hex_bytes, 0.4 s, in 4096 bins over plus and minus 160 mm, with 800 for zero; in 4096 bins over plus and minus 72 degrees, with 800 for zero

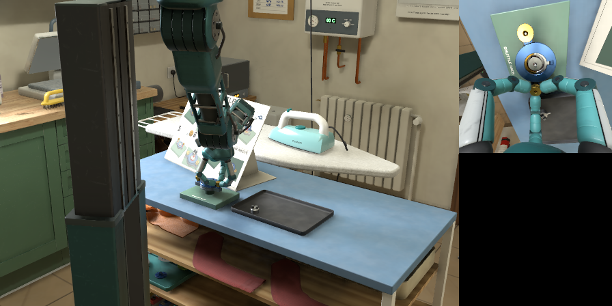R -30 633 1534, 0 100 0, 97 0 24, 18, tips 0 -17 135, 15 9 135, -15 8 136. Base. Camera 691, 0 32 95, 100 -1 0

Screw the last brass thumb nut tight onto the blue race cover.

8067FE8028077FAA59FFF8008757A27557A977B8AA79D776800800800
